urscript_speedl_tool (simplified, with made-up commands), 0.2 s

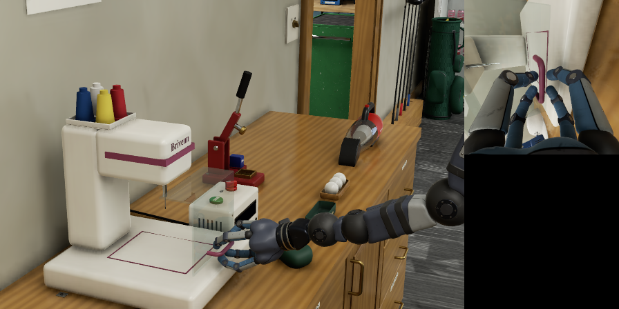R -11 708 1490, -83 38 41, -6 67 -74, 25, tips 0 -19 147, 22 0 147, 0 22 147, -22 0 147. Base. Camera 807, 0 31 95, 100 -1 0

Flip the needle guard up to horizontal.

speedl(in_tool([0.000, 0.000, 0.000, 0.00, 0.00, 0.00]), a=5)
rq_move(255)
set_thumb([0.000, 0.064, -0.024])
set_index([-0.040, 0.000, -0.011])
set_middle([0.000, -0.040, -0.011])
set_ring([0.040, 0.000, -0.011])
set_base([0.000, 0.000, 0.00])
